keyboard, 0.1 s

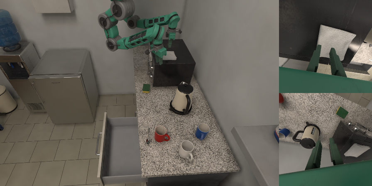R 151 659 1011, 16 98 11, -58 0 82, 24. L 274 711 1359, 0 100 1, 3 1 -100, 27. Base. Camera 1953, 1 69 73, 100 -1 0

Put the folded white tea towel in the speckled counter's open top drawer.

L> a3 f12 s1 z15
